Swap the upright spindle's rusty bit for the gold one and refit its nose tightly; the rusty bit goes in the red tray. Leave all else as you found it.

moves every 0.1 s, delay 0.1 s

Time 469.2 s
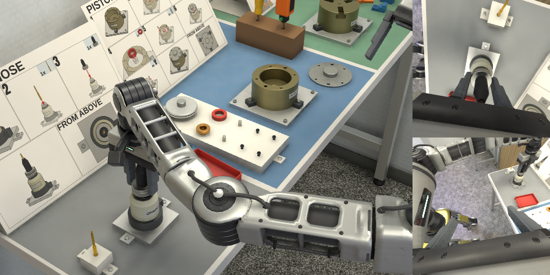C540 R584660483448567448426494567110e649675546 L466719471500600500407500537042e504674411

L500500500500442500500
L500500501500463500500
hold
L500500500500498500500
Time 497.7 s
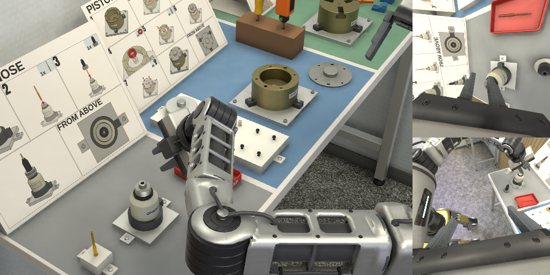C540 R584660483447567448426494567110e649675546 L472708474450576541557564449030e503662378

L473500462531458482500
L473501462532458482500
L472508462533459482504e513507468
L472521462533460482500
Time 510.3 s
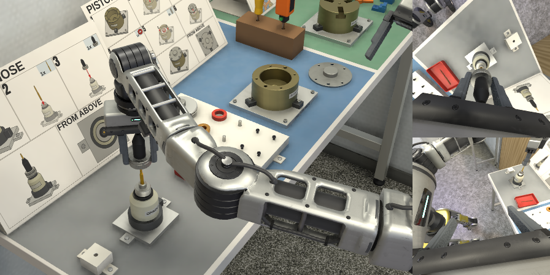C540 R584660482448567448426494567110e649675546 L466705471499600500401500488042e504661410

L500531500
L500527500
L500521500
L500515500
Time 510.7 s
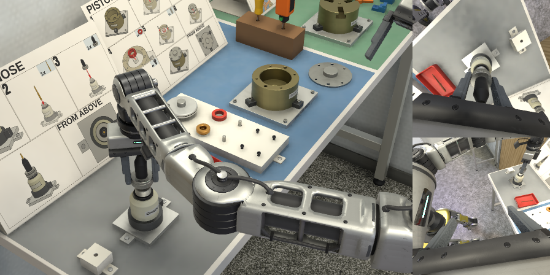C540 R584660483448567448426494567110e649675546 L466717471499600500401499488042e504666409

L500510500
L500505500500503500500
L500502500500523500500
L500502500500546500500
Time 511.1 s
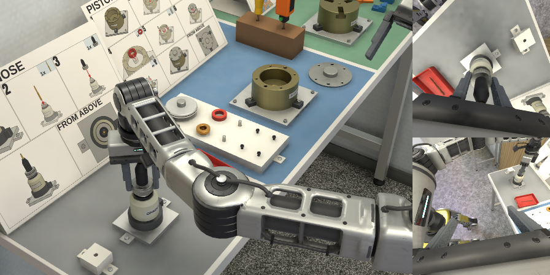C540 R584660482447567448426494567110e649675546 L466719471500600500400500501042e504668409

L500502500500557500500
L500502500500559500500
L500502500500559500500
L500502500500559500500
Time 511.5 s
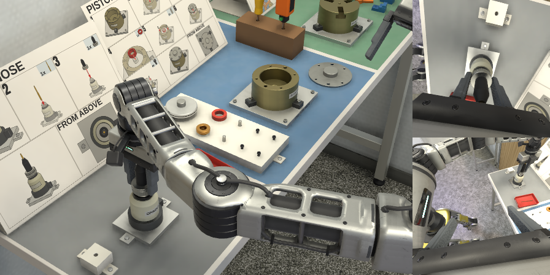C540 R584660482447567448426494567110e649675546 L466719471500600500434500575042e504667409

L500502500500560500500
L501502500500560500500
L501502500500559500500
L501502500500559500500
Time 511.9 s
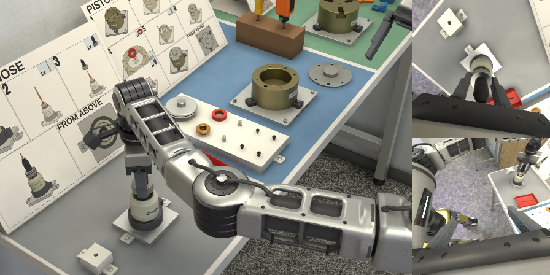C540 R584660482447567448426494567110e649675546 L466719471500600500515500599042e504667409

L501502500500559500500
L501502500500560500500
L501502500500560500500
L500502500500559500500
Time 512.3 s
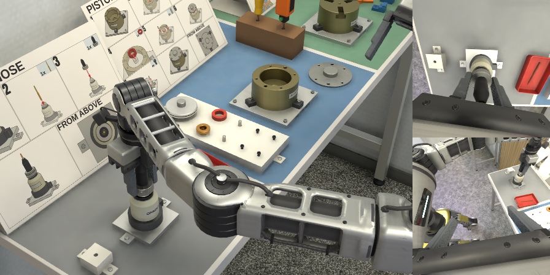C540 R584660482447567448426494567110e649675546 L466719471500600500585500553042e504667410

L500502500500559500500
L500501500500560500500
L500501500500560500500
L500501500500559500500
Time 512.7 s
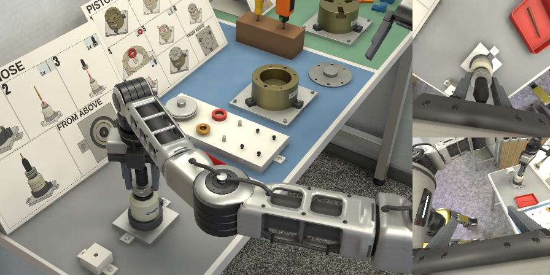C540 R584660482447567448426494567110e649675546 L466719471500600500595500470042e504667410

L500501500500559500500
L500501500500559500500
L500501500500559500500
L500501500500559500500
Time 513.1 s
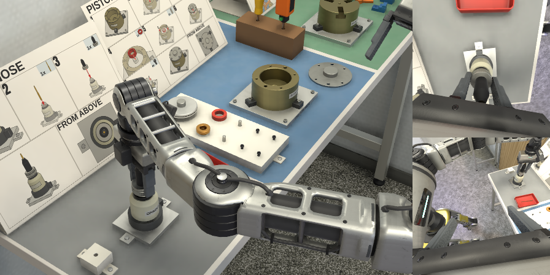C540 R584660482447567448426494567110e649675546 L466719471500600500539500408042e504667410

L500501500500559500500
L500501500500558500500
L500501500500558500500
L500501500500555500500
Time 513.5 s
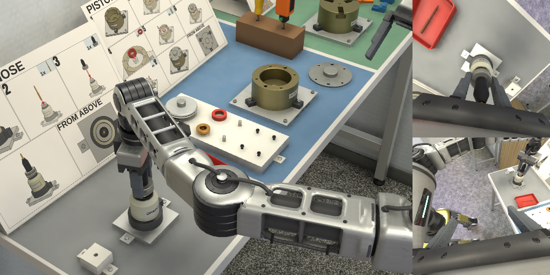C540 R584660482447567448426494567110e649675546 L466720471500600500456500410042e504667410

L500501500500535500500
L500501500500513500500
hold
hold
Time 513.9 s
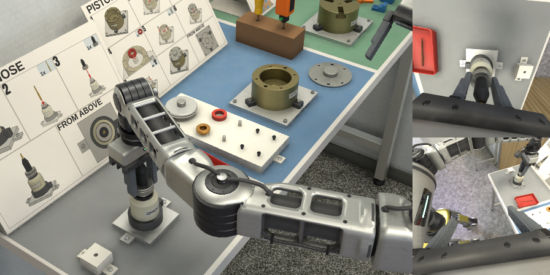C540 R584660482447567448426494567110e649675546 L466720471500600500430500428042e504667409

L500501500500475500513
L500501500500451500500
L500501500500440500500
L500500500500439500500
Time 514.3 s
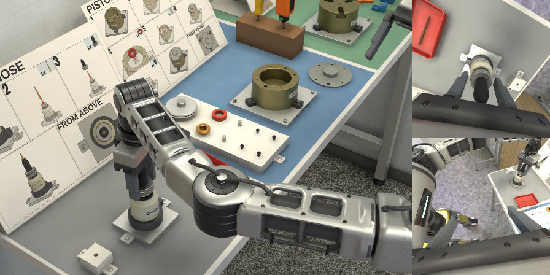C540 R584660482448567448426494567110e649675546 L466720471500600499480499402055e504667410

L500500500501439500500
L500500501501439500500
L500500500500439500500
L501500500500439500500
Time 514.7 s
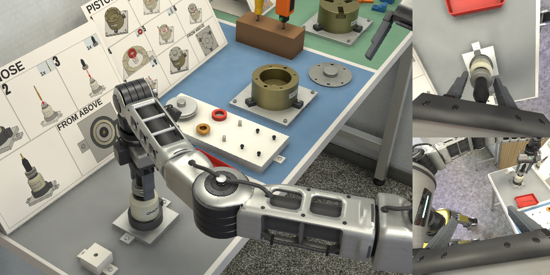C540 R584660482447567448426494567110e649675546 L466720471500600500564500423055e504668410

L500500500500439500500e499496500
L500500500500439500500
L500499501500439500500
L500499500500439500500
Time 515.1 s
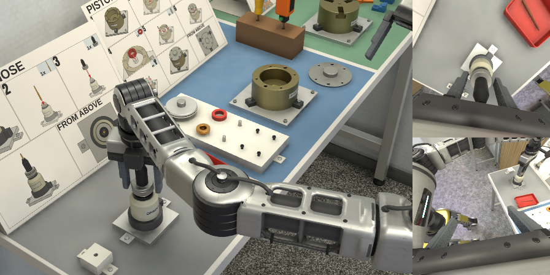C540 R584660482447567448426494567110e649675546 L466720471500600500600500502055e504667410

L500500500500439500500
L500500500500439500500
L500500500500439500500
L500500500500439500500
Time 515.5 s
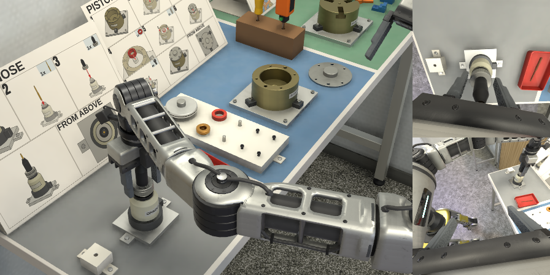C540 R584660482447567448426494567110e649675546 L466720471500600500561500579055e504667410

L500500499500439500500
L500500500500439500500
L500500500500439500500
L500500500500439500500
